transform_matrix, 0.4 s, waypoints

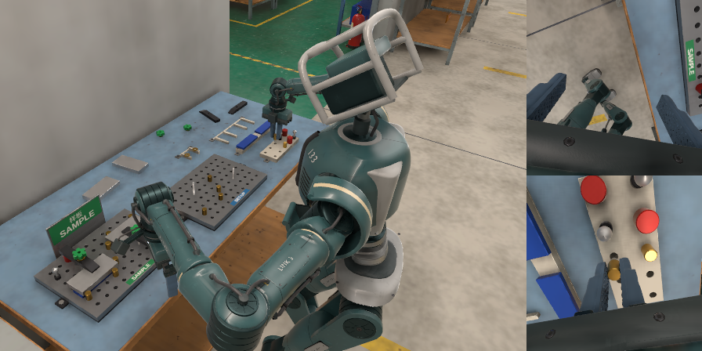R 370 -527 58, 0 -1 -100, -98 22 0, 15. L 373 349 195, 0 0 -100, 72 -70 0, 110. Base. Camera -1 888 941, 23 -77 -60, -95 -31 5
right matrix: -0.220 -0.976 -0.003 0.370 -0.976 0.220 -0.006 -0.527 0.007 0.002 -1.000 0.058; gripper: 0.015
left matrix: 0.698 0.716 -0.004 0.373 0.716 -0.698 -0.001 0.349 -0.004 -0.002 -1.000 0.195; gripper: 0.110
base: 0.000 0.000 0.000

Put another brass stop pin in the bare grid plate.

right matrix: -0.218 -0.976 -0.004 0.440 -0.976 0.218 -0.006 -0.402 0.007 0.002 -1.000 0.089; gripper: 0.000
left matrix: 0.699 0.715 -0.005 0.373 0.715 -0.699 -0.002 0.349 -0.005 -0.002 -1.000 0.194
